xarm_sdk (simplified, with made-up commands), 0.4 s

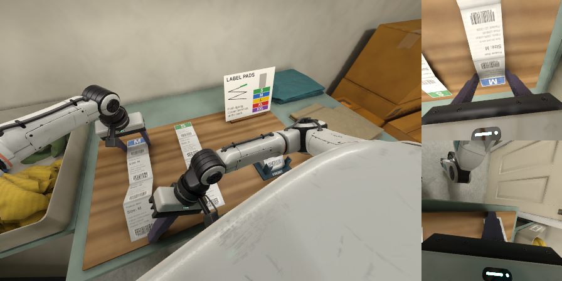R 285 41 26, 0 68 -73, 17 72 67, 0. L 616 -13 33, 26 -6 -96, 22 97 0, 77. Camera 135 -43 503, 55 -36 -76, -55 -83 0
right.set_servo_cartesian([284.6, 41.0, 26.0, 137.4, -6.6, 173.0])
right.set_gripper_position(0)
left.set_servo_cartesian([616.4, -13.2, 32.9, 179.8, 15.4, 167.0])
left.set_gripper_position(513)

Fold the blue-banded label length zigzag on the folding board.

right.set_servo_cartesian([288.8, 41.3, 27.1, 138.1, -4.2, 170.9])
right.set_gripper_position(3)
left.set_servo_cartesian([545.4, 2.8, 60.3, 179.9, 15.1, 167.0])
left.set_gripper_position(494)
